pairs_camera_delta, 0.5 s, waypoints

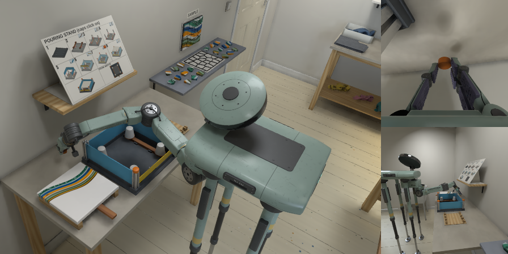R -635 108 1663, -48 35 81, -73 35 -58, 28. Base. Camera 2085, 11 -78 -62

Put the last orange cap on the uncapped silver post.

position x=+70 y=-58 z=-59 rotation rx=-0.2 ry=+0.4 rz=-0.3 grip=-10 | base forward=+1 left=-1 turn_left=+0.0
